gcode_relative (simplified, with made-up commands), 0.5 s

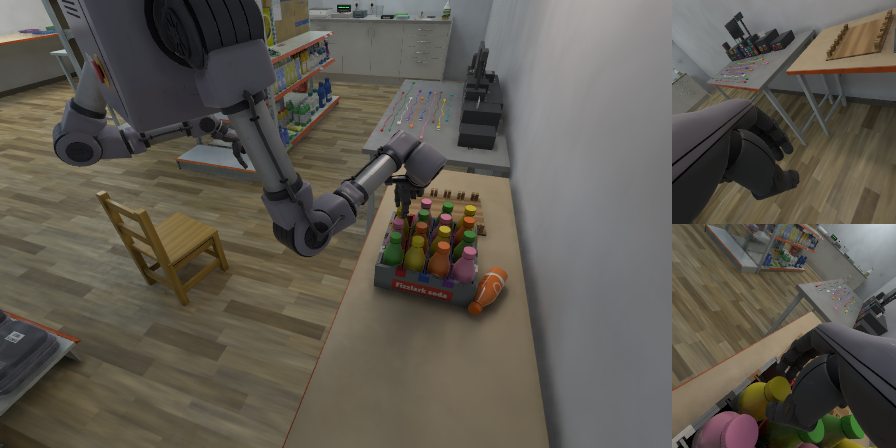R 464 -252 951, -1 -1 -100, 65 76 -1, 37, tips 15 19 124, 23 71 125, 5 72 125, -12 41 60, -27 39 54. L 267 276 965, 5 -11 -99, -100 3 -5, 20, tips 15 -29 124, 22 -64 125, 5 -65 125, -11 -41 66, -27 -38 60. Base. Camera -167 -704 1496, 50 60 -62, 75 -66 -2

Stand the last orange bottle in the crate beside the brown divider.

T1 G91 G1 X-7.8 Y-40.5 Z45.1 A1.5 B5.9 C-18.5 S36.4
T1 M100 (thumb) 0.0 -0.3 0.1
T1 M100 (index) 0.3 2.3 1.0
T1 M100 (middle) 0.0 2.1 1.0
T1 M100 (ring) 0.2 -1.5 3.8
T1 M100 (little) 0.3 -1.1 4.2
T2 G91 G1 X0.0 Y0.0 Z0.0 A0.0 B0.0 C0.0 S20.8
